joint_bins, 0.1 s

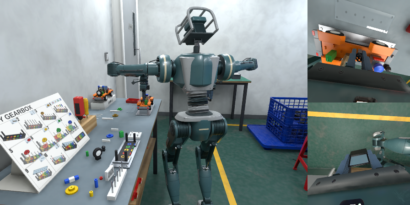R joints 93 67 -109 132 -100 77 -24, 324 -248 874, 0 -1 -100, -100 0 0, 51. L joints 90 81 -103 132 -97 82 126, 309 317 886, -4 1 -100, 96 -26 -5, 17. Torso joints 377. Base. Camera -1237 469 1298, 95 -14 -27, -15 -99 -1

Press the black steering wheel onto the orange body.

123 128 130 127 125 127 128 97 128 127 124 127 125 125 128 0 132 128 128 128
